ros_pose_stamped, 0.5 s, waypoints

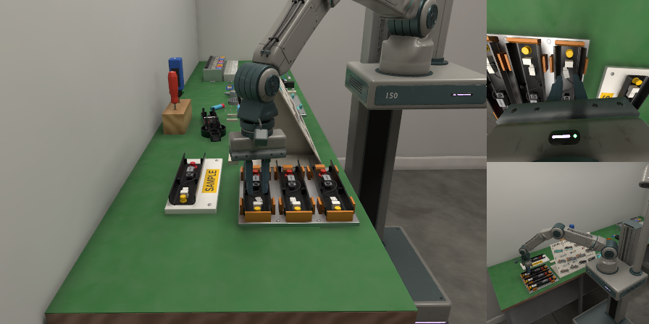R 531 -460 54, 0 0 -100, 14 -99 0, 20. Base. Camera 1287 -482 446, -91 -1 -40, 0 100 -1
pose: {position: {x: 0.5312, y: -0.4598, z: 0.0544}, orientation: {x: -0.998, y: -0.070, z: 0.000, w: 0.001}}
gripper: {position: 0.0200}
base: {forward: 0.0000, left: 0.0000, turn_left: 0.000}

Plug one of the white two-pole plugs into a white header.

pose: {position: {x: 0.5314, y: -0.4583, z: 0.0327}, orientation: {x: -0.992, y: -0.126, z: 0.000, w: 0.001}}
base: {forward: 0.0001, left: 0.0000, turn_left: 0.000}
